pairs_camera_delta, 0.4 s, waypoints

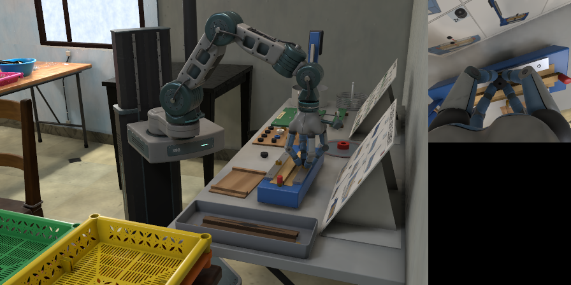R 280 55 1401, 2 94 34, -100 4 -4, 20, tips 0 -18 157, 19 0 157, 0 21 157, -20 0 156. Base. Camera 613, -2 -94 -33

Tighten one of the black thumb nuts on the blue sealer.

position x=-1 y=-3 z=-1 rotation rx=+0.0 ry=+3.2 rz=+1.1 grip=-14 thumb thumb_x=+0 thumb_y=+17 thumb_z=-10 index index_x=-27 index_y=+0 index_z=-17 middle middle_x=+1 middle_y=-28 middle_z=-17 ring ring_x=+26 ring_y=+0 ring_z=-16 | base forward=+0 left=+0 turn_left=+0.0
